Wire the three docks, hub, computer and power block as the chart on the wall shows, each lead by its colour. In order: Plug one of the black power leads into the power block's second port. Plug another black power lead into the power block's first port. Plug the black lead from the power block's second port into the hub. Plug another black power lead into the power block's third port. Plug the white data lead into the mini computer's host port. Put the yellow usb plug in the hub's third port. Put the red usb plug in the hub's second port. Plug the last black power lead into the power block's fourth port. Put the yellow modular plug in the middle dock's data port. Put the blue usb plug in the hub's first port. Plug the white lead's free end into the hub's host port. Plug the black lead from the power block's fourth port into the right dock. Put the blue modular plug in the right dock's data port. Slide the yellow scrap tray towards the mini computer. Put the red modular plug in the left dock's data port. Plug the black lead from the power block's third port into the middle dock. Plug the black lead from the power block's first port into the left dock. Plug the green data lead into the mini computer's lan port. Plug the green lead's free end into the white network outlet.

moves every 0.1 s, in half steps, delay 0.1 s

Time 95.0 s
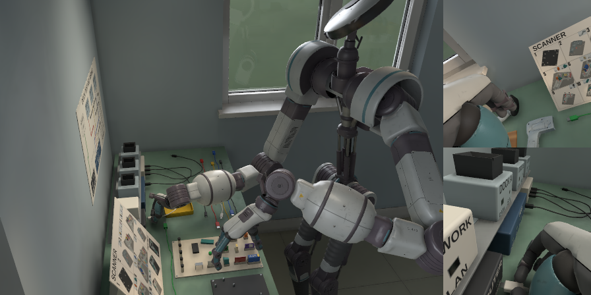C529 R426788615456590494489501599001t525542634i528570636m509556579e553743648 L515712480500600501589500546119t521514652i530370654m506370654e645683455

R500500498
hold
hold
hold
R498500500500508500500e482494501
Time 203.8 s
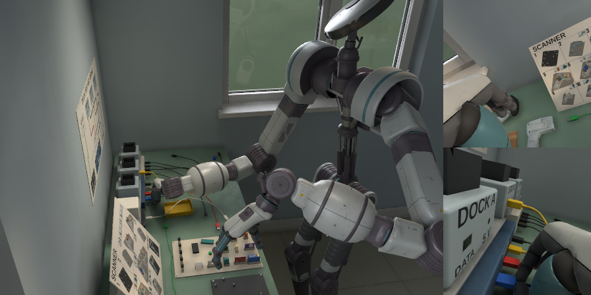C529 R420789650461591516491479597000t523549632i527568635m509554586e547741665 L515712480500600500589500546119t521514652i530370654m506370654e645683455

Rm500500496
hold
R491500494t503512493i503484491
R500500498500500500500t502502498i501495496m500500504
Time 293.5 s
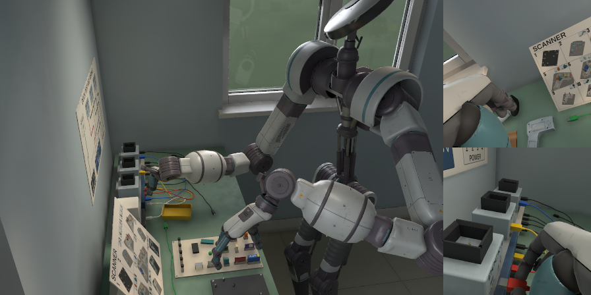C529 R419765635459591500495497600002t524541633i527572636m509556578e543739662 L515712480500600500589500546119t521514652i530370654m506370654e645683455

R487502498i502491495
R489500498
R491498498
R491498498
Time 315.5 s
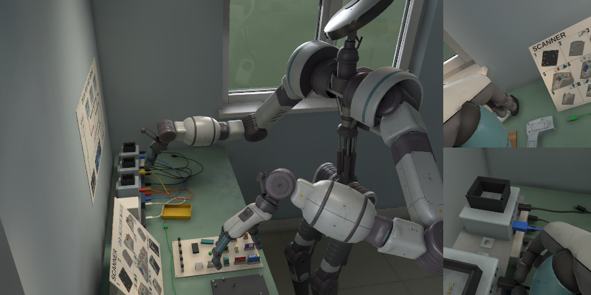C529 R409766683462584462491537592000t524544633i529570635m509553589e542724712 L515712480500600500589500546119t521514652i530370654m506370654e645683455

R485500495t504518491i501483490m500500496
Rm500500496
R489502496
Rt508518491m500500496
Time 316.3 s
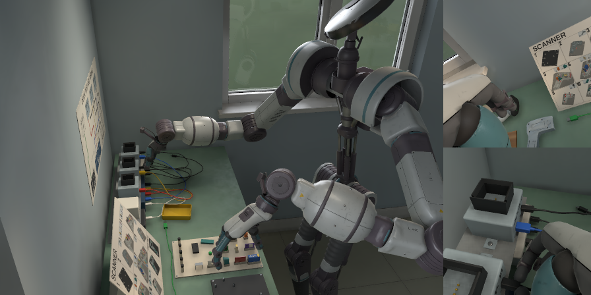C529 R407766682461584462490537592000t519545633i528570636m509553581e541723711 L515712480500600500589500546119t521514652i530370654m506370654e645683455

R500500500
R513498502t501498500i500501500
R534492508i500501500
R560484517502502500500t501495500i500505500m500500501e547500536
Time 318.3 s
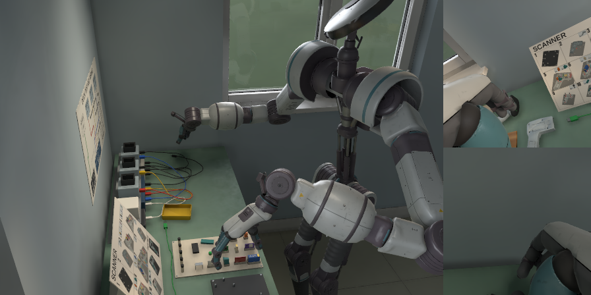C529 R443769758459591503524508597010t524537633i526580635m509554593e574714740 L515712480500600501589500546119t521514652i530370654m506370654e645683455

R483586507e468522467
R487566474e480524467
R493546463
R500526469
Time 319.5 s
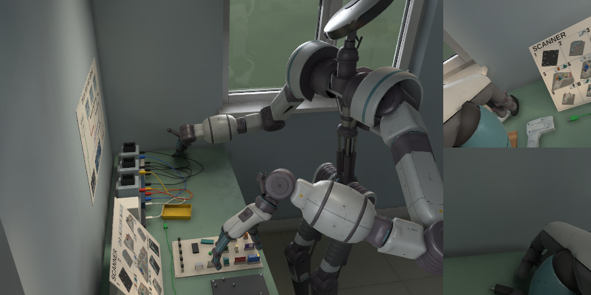C529 R439788759460591510530503595010t524537633i526580635m509554593e567720732 L515712480500600500589500546119t521514652i530370654m506370654e645683455

R478520504
R480520504
R487520504
R492516503
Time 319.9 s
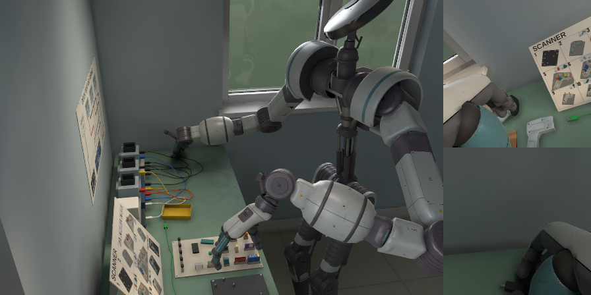C529 R435792759460591509530504595010t524537633i526580635m509554593e562720729 L515712480500600500589500546119t521514652i530370654m506370654e645683455

R496512501500500502500
R498506500
hold
hold
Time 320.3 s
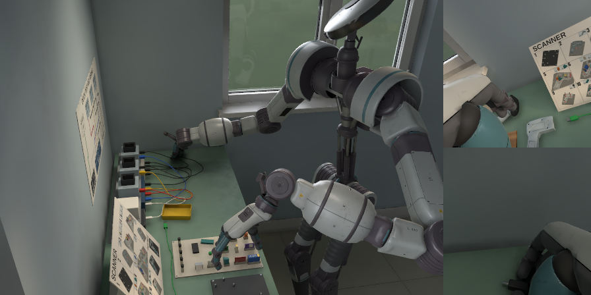C529 R434794760459591509530504595009t524537633i526579635m509554593e561721728 L515712480500600501589500546119t521514652i530370654m506370654e645683455

R500504498t500503500i500497500
Rt500504500i500495500
Rt500504500
Rt500503500i501496500
Ri501496500
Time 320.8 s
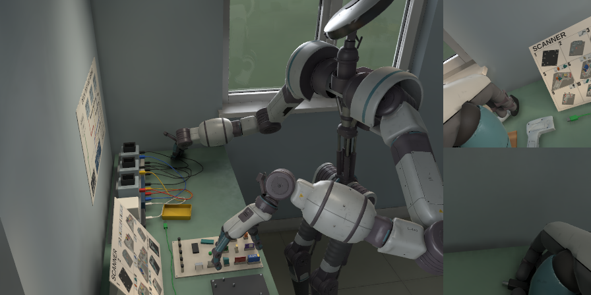C529 R435794760459591509530504595003t524541633i527575635m509554593e561721728 L515712480500600501589500546119t521514652i530370654m506370654e645683455

Rt500503500i501496500
Ri500496500
Rt500502499i500497499
R500496500t501509496i501491496m500500497
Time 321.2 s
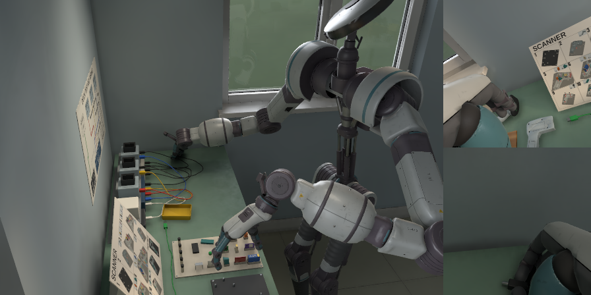C529 R434794759459591509530504595000t524542633i527571635m509554593e561721728 L515712480500600501589500546119t521514652i530370654m506370654e645683455

R500490500t502516492i503485491m500499496
R498478500i503485492
R500470500t501512495i502489494m500500496e503488516
R500466500t501507497i502492496m500500496
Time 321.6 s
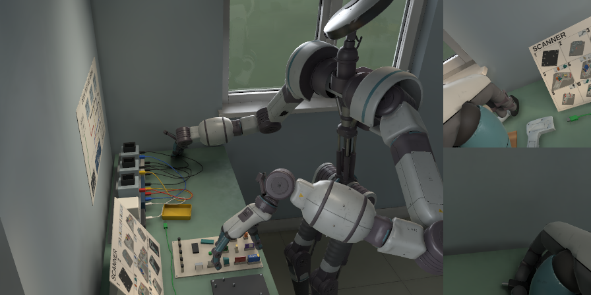C529 R434792759459591509530504595000t524543632i527571635m509553589e561721728 L515712480500600500589500546119t521514652i530370654m506370654e645683455

R500468502t501508497m500500496
R500480502m500500496
Ri501492496m500500496
hold
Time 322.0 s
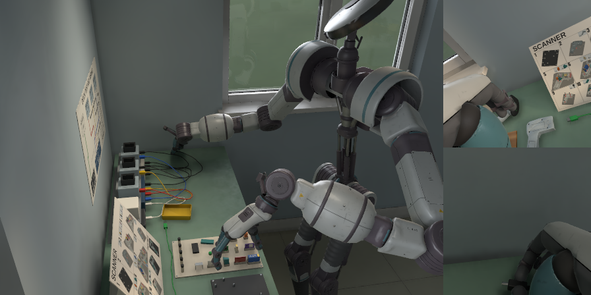C529 R435786760459591509530504595000t524544633i528571635m509554584e562719731 L515712480500600501589500546119t521514652i530370654m506370654e645683455

Rm500501497
R500496500
R505478505
R514454512m500501498
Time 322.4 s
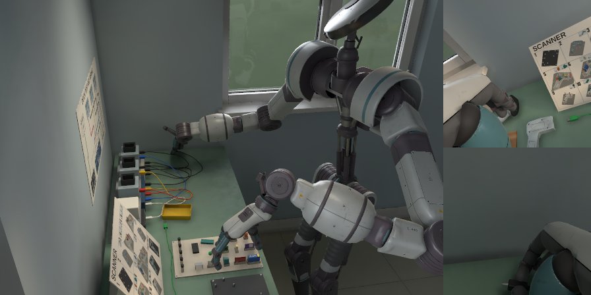C529 R435786760459591509530504595000t524544633i528571635m509555580e562719731 L515712480500600500589500546119t521514652i530370654m506370654e645683455

R530426507498498500500e537480536
R545410492496496501500i501491495e552478541
R559406467494494499500t502510495i502489494e563484535
R564414441492492499500t501512494i502488493e565492523
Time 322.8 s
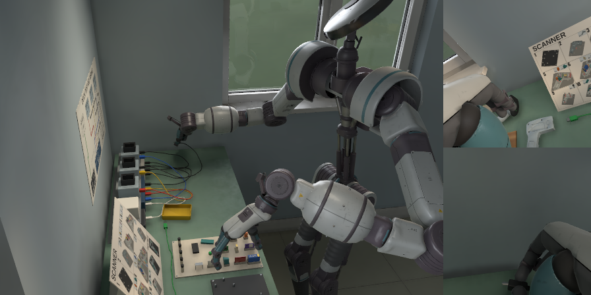C529 R441770760458591507529506596000t524544633i527571635m509556578e569716737 L515712480500600501589500546119t521514652i530370654m506370654e645683455

R564430417490492500500t502514493i503486492e559500512
R557444402488492500500t502515492i503485491e547506500
R547464390487490498500t503517492i504483490e530514488
R534476378487490498500i503483490e516522479
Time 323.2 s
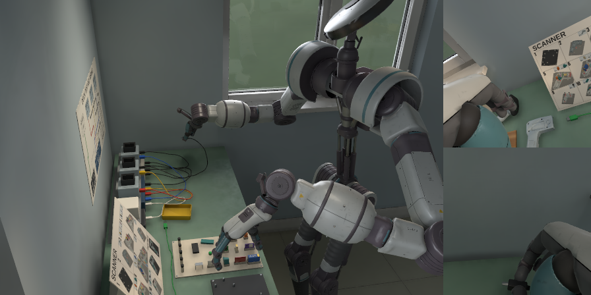C529 R454756742458591499523512597000t524544633i528571635m509556578e582715740 L515712480500600501589500546119t521513652i530370654m506370654e645683455

R529490373489490498500e507526474
R525494371489490498500e499528470
R523492370487490498500e492528467
R523494370487490498500e487528464
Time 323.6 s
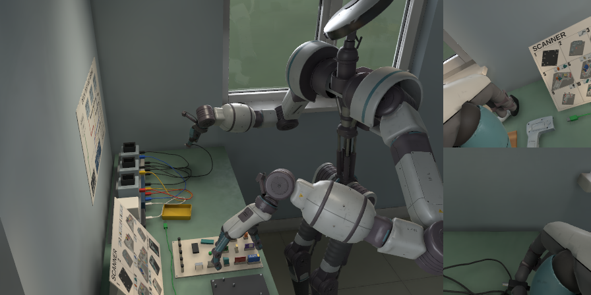C529 R460753717458590490516519597000t524544633i527571636m509556578e584720735 L515712480500600500589500546119t521514652i530370654m506370654e645683455

R517496369487490498500e480530459
R502496369487490498500e465532454
R482504371487488498500e449532446
R461510375487488498500e436530441
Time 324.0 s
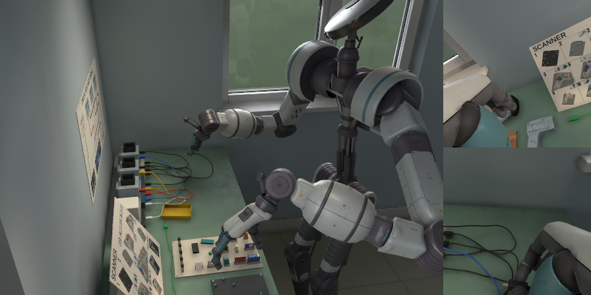C529 R462752690460589480510526596000t524544633i527571636m509556578e580726727 L515712480500600500589500546119t521514652i530370654m506370654e645683455

R441508381487488498500e423526435
R433512388487488496500e418524432
R424518394487488496500e420520429
R415522402489490498500e420514429
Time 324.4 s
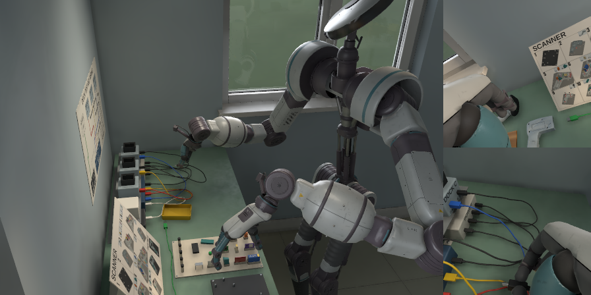C529 R451755666463588470503533594000t524544633i527571636m509556578e565731715 L515712480500600500589499546119t521513652i530370654m506370654e645683455

R402524418492494501500e418504430
R399536437494496501500e423500435
R403536457e433496443
R415532471e443492454
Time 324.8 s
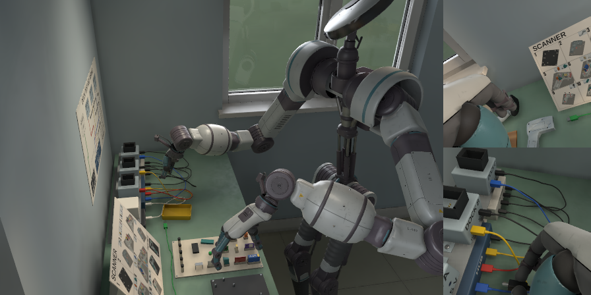C529 R431760650466587464499538593000t524544633i527571636m509556578e548733700 L515712480500600500589500546119t521514652i530370654m506370654e645683455

R436524481e457492465
R455518486
R477512494
hold
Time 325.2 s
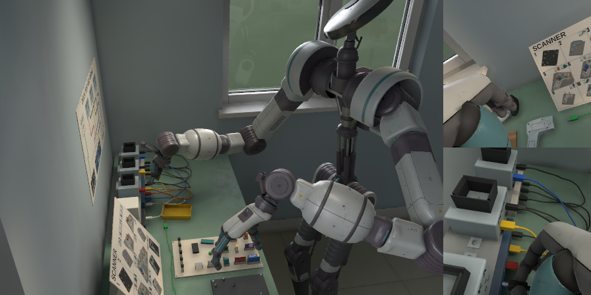C529 R419765646466587464499538593000t524544633i527571636m509556578e539731692 L515712480500600500589500546119t521514652i530370654m506370654e645683455

Rt502515492i503484490
Rt501511495i502488493m500501499
R500500500t500507497i500492495
Ri498492496
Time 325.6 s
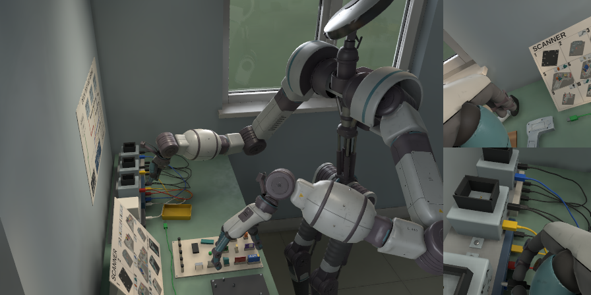C529 R419765646465586464499538592000t524544633i529570636m509556578e538731692 L515712480500600500589500546119t521514652i530370654m506370654e645683455

hold
Rt502507497m500500501
hold
R494500499500502502500
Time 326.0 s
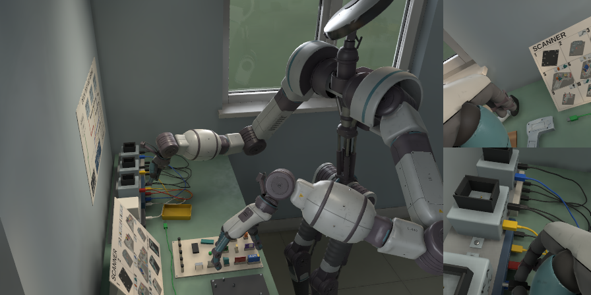C529 R419765646465586464499538592000t523544633i527571636m509556578e538731692 L515712480500600501589500546119t521514652i530370654m506370654e645683455

R483502497499504504500
R479502496499504506500
R481500495
R485500497
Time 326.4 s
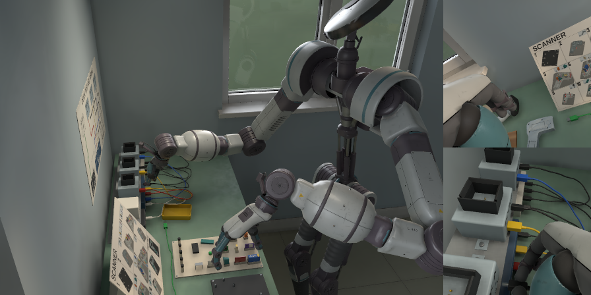C529 R415766646462585465500538592000t524544633i527571636m509556578e537731690 L515712480500600500589500546119t521514652i530370654m506370654e645683455

R487500498
R490500500
R491498498
R493498497t501508497i501491495
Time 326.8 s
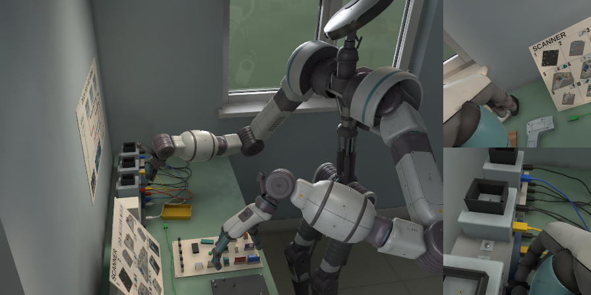C529 R413766646461585465500538592000t523544633i527571636m509556578e536731689 L515712480500600500589500546119t521514652i530370654m506370654e645683455

Rt502510496i502489494
Rt502512495i503487493
Rt502513494i503486492
Rt503515493i503484491
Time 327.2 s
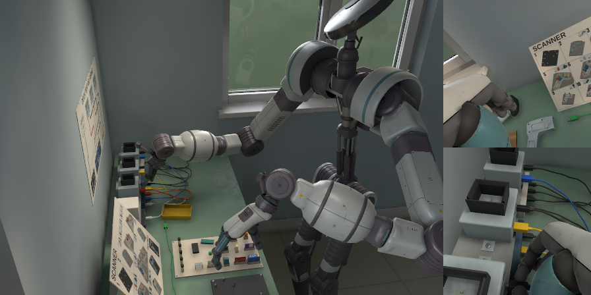C529 R413765645461585465500538592000t523544633i528571636m509556578e535731689 L515712480500600500589500546119t521514652i530370654m506370654e645683455

Rt503516492i503483489
R493502497
R491502496
R487500494
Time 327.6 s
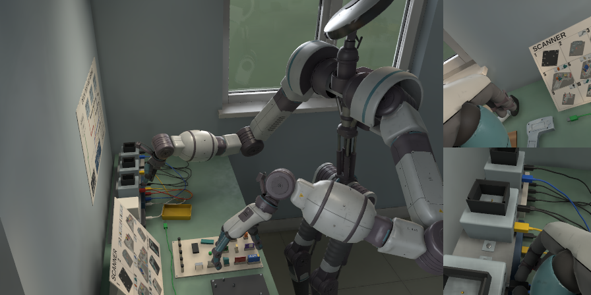C529 R412765645461585465500538592000t523544633i527571636m509556578e535730688 L515712480500600500589500546119t521514652i530370654m506370654e645683455

R483500495
R483500495
hold
R491502494
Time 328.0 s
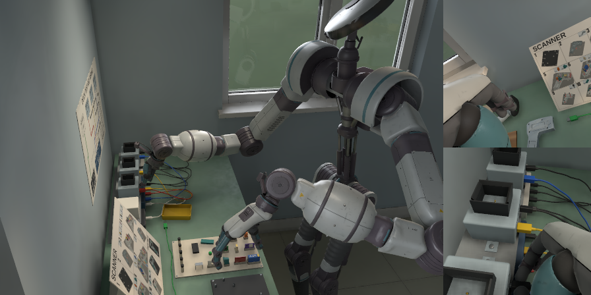C529 R411765645461585465500538592000t521545632i527571636m509556578e534730687 L515712480500600500589500546119t521514652i530370654m506370654e645683455

hold
hold
hold
hold
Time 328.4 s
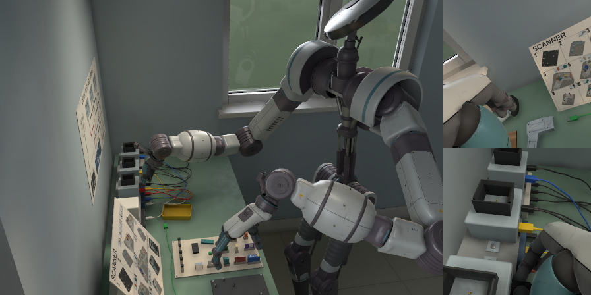C529 R410765645461585465500538592000t521545632i527571636m509556578e533730687 L515712480500600500589500546119t521513652i530370654m506370654e645683455

hold
hold
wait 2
R500500498t505514493i503484490
R502500500t502507497i501492496
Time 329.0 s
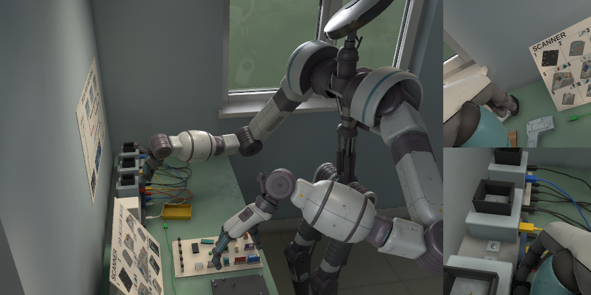C529 R410765645461585465500538592000t521545632i527571636m509556578e533730687 L515712480500600500589500546119t521514652i530370654m506370654e645683455

Rt499500500i499500500
R500498500t499499500
R511500502502494500500i499501500
R523500504502488500500t500499500e516500530
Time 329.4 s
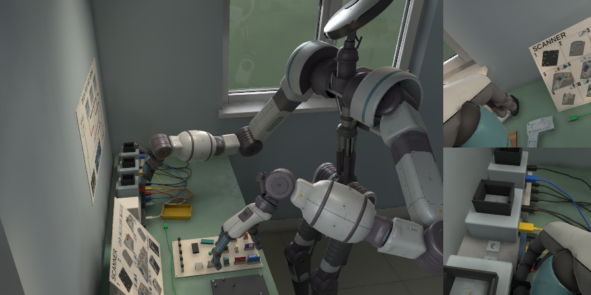C529 R410765645461585465500538592000t521544632i527572636m509556578e534730687 L515712480500600500589500546119t521514652i530370654m506370654e645683455

R530502507502486500500t500498499i499502499e521500537
R528502507500486500500t500497499i499502499
R515502503t500497500
Rt501499501i500502500m500499506
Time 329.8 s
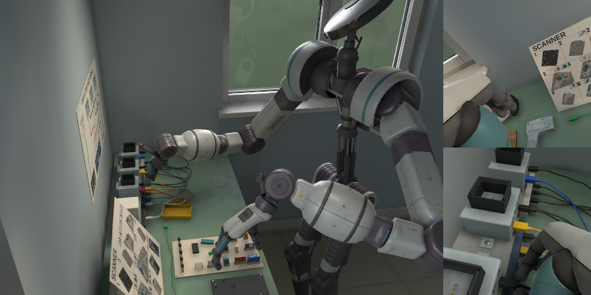C529 R416766646464586463492537593003t521542632i527574635m509556578e537730693 L515712480500600501589500546119t521514652i530370654m506370654e645683455

R500500500t502500501m500499507
Rm500500507
Rt502502501i500498500m500499510
R498502500t501505501i500495500
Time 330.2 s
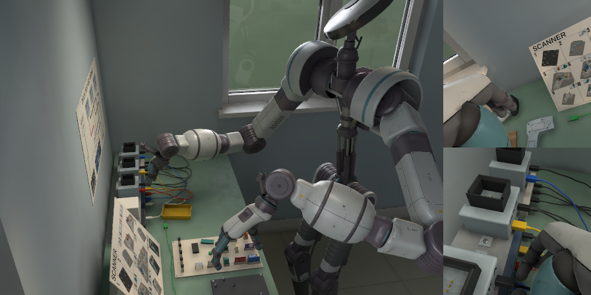C529 R416766646465586462491537592005t523540633i527576635m509555585e538730694 L515712480500600501589500546119t521514652i530370654m506370654e645683455

R496504501t501505500
Rt500504500i500495500
Rt500499500i501495500
R496500499t500498500i501495500
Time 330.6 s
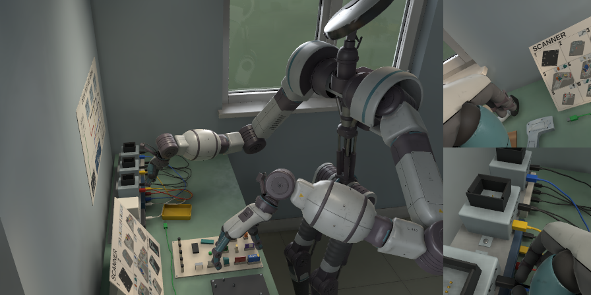C529 R416767646465586462491537592000t524545633i527571636m509554593e538730694 L515712480500600500589500546119t521514652i530370654m506370654e645683455

R493500497t501502498i501498498m500500499
R491498496t501509496i501495496m500500496
R487498496t502514493i502490493
R485498495t503517492i503485491m500500496
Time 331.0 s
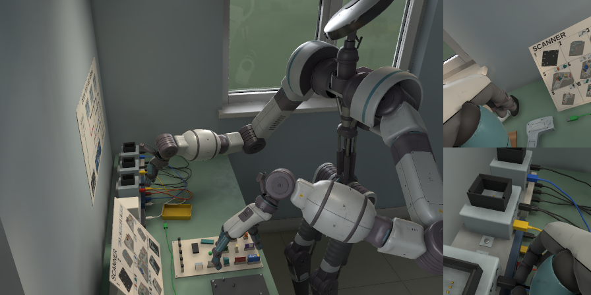C529 R415767646465586462491537592000t523544633i528569635m509554592e537730693 L515712480500600500589500546119t521514652i530370654m506370654e645683455

R485498495t504517491i503484490m500500496
Rm500500496
Ri503483490m500500496
Rm500500496
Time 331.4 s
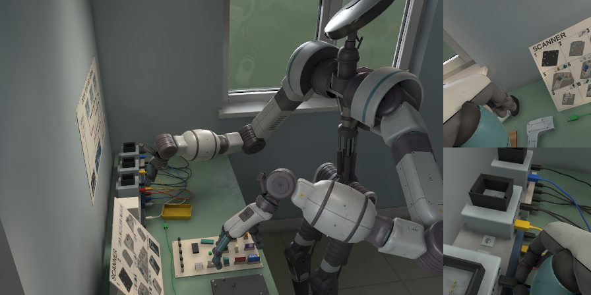C529 R415767645465586462491537592000t522546633i528570635m509555586e537730693 L515712480500600500589500546119t521514652i530370654m506370654e645683455

hold
Rm500500497
R494498499t503512494i500487493m500500501
R502500502t502502498i499497497m500500507
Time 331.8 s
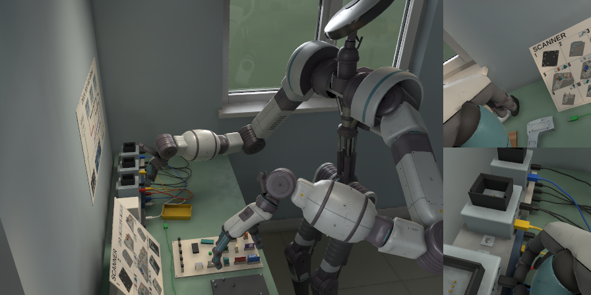C529 R415767645465586462491538592000t523546633i529570635m509555582e537730692 L515711480500600500589500546119t521514652i530370654m506370654e645683455

R507500503t502496500i499505500
Rt502495501i499507501m500500503
R504496501t501495501i499508501m500500505
R502496502i499503501
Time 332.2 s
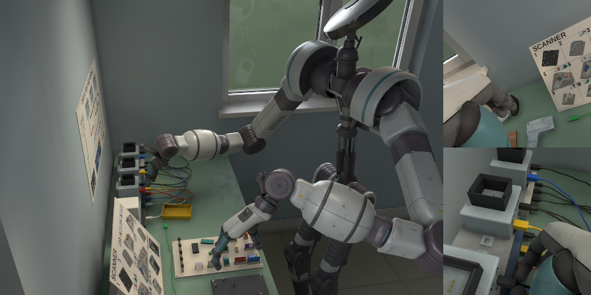C529 R416767646465585462491537592000t524543633i527573635m509554588e538730693 L514712480500600501589500546119t521513652i530370654m506370654e645683455

Rt500499500
R500500502i500499500
hold
hold
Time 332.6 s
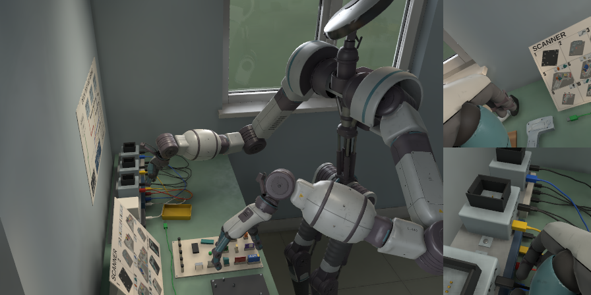C529 R416766646465586462491537592005t524540633i526576636m509554592e538730694 L515712480500600501589500546119t521514652i530370654m506370654e645683455

Rt500499500i500501500
Rt500495500i499505500
Rt500493500i499506500
Rt500495500
hold
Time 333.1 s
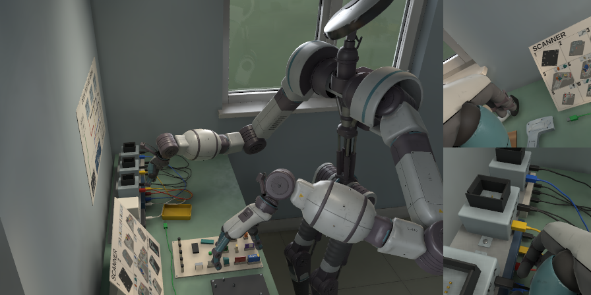C529 R416766646465586462491537592012t524535633i526581636m509554593e538730694 L515712480500600501589500546119t521514652i530370654m506370654e645683455

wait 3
R504498499
R521492502
R542486505e527504524
R566470506502502500500e538506532
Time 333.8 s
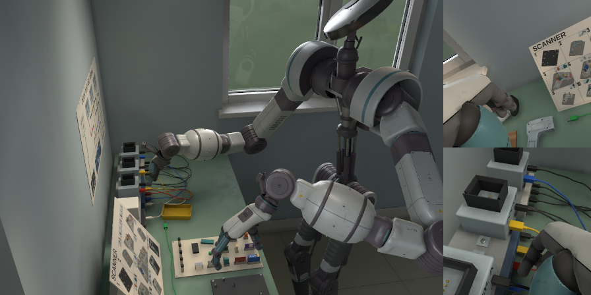C529 R419765646465586462491537592014t524534633i526582636m509554593e539731694 L514712480500600501589500546119t521513652i530370654m506370654e645683455

R584454501502506500500e544510527
R589454477506516499500e535518493
R583466452508524499500e519524462
R554482449508522499500
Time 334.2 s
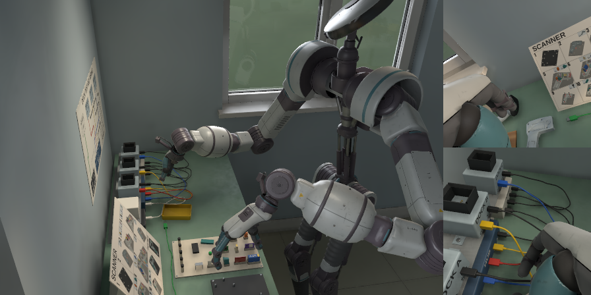C529 R435757645462586467498535594014t524534633i526582636m509554593e548733698 L515712480500600500589500546119t521514652i530370654m506370654e645683455

R526498463506516497500
R508500476504510497500
R507500480502508500500
R511502482504508499500
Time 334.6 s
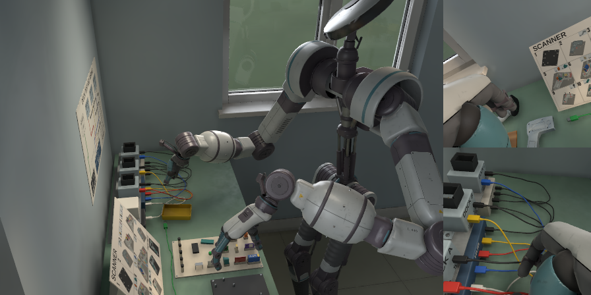C529 R441756638459587474508532594014t524534633i526582636m509554593e548736690 L514712480500600501589500546119t521514652i530370654m506370654e645683455

R510504478504508499500e501510463
R508500476504510499500e507516450
R504498475502508500500e528530409
R506500477502508500500e553542366
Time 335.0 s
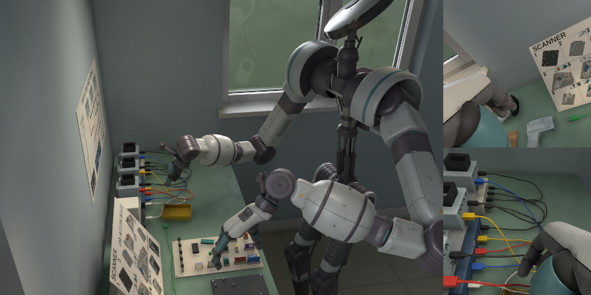C529 R443756634458588478514530594014t524534633i526582636m509554593e548738683 L515712480500600500589500546119t521514652i530370654m506370654e645683455

R515508469504516499500e558536341
R522516451510526498500e548520329
R521520435514534497500e535502323
R515528426515542495500e521484317
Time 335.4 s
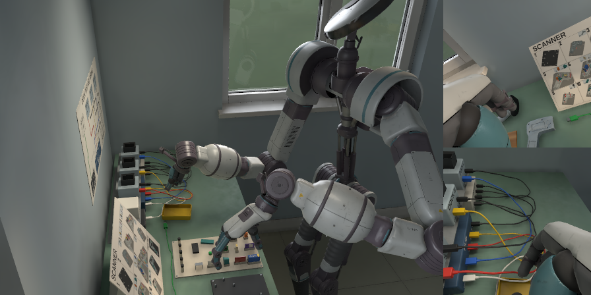C529 R445758627457589486526527593014t524534633i526582636m509554593e558745654 L515712480500600500589500546119t521514652i530370654m506370654e645683455

R510538423515546493500e508466324
R504544424515548493500e492452337
R499550429515550491500e476440356
R494560434514550489500e455434378
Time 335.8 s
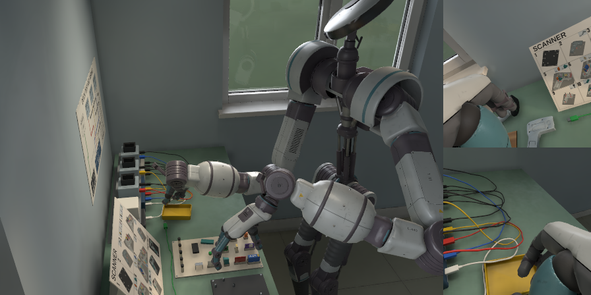C529 R447766613461592507555517582014t524534633i526582636m509554593e560739619 L515712480500600500589500546119t521513652i530370654m506370654e645683455

R488566437512546490500e438430404
R483570450510538490500e431442446
R480564467507528493500e426458483
R481554483503520495500e437474510
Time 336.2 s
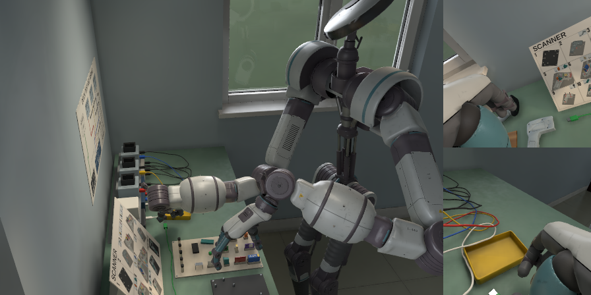C529 R445780602473593525578506562014t524534633i526582636m509554593e549726599 L515712480500600500589500546119t521514652i530370654m506370654e645683455

R484540491500512498500e452484517
R491522498498506498500e472492513
hold
R500500500498500500500
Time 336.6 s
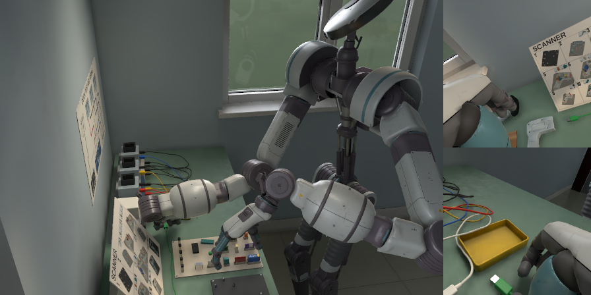C529 R443787601477593529583503556014t524534633i526582636m509554593e538722601 L515712480500600500589500546119t521514652i530370654m506370654e645683455

hold
hold
R499504504
R498506509
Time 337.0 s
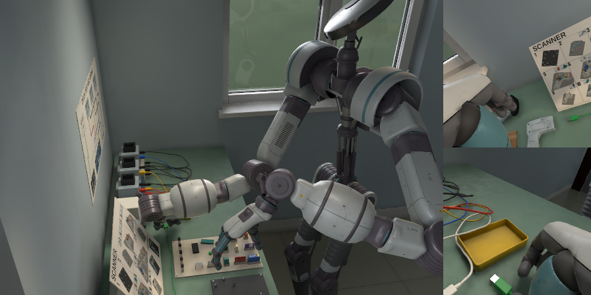C529 R443787600477593528583504556014t524534633i526582636m509554593e538722601 L515712480500600501589500546119t521514652i530370654m506370654e645683455

R496508511e495506515
R498508511500498500500e495508519
R498508509e495506517
R498508509e496504513
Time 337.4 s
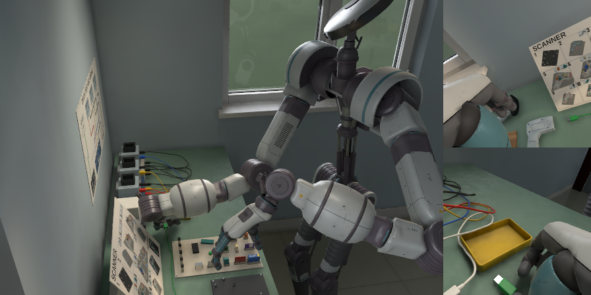C529 R442789602477593528582504556014t524534633i526582636m509554593e538723604 L515712480500600501589500546119t521514652i530370654m506370654e645683455

R496508509e494504513
R498510509e496506513
R498508509e496506513
R498508509500498500500e496504513
